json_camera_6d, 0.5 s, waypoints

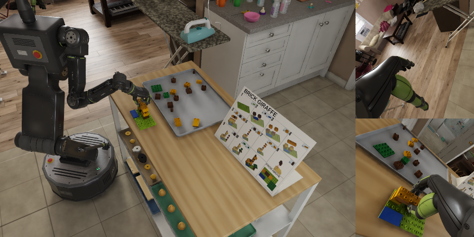R -195 -81 1530, 0 73 69, 89 -32 33, 25, tips 15 27 124, 24 67 125, 7 68 125, -10 43 56, -22 41 51. L -898 -697 1808, 0 73 69, -20 67 -71, 96, tips 15 12 123, 21 -106 124, 4 -106 125, -13 -107 122, -28 -104 102. Base. Camera 1070, 0 -73 -69
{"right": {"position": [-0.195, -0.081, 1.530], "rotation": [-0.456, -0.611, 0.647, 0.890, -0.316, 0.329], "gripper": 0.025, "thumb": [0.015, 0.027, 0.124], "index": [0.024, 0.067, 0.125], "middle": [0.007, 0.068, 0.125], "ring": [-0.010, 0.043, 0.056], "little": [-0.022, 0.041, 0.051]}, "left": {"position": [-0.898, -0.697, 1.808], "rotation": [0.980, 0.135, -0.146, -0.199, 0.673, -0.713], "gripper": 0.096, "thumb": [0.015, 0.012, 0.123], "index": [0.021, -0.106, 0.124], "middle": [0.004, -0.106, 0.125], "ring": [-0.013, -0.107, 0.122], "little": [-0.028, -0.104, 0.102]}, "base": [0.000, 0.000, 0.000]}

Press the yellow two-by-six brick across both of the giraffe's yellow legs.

{"right": {"position": [-0.194, -0.074, 1.538], "rotation": [-0.448, -0.615, 0.649, 0.894, -0.311, 0.323], "gripper": 0.011, "thumb": [0.019, 0.058, 0.112], "index": [0.022, 0.051, 0.120], "middle": [0.005, 0.053, 0.119], "ring": [-0.010, 0.043, 0.056], "little": [-0.022, 0.041, 0.051]}, "left": {"position": [-0.898, -0.697, 1.808], "rotation": [0.980, 0.136, -0.145, -0.199, 0.672, -0.713], "gripper": 0.096, "thumb": [0.015, 0.012, 0.123], "index": [0.021, -0.106, 0.124], "middle": [0.004, -0.106, 0.125], "ring": [-0.013, -0.107, 0.122], "little": [-0.028, -0.104, 0.102]}, "base": [0.000, 0.000, 0.000]}
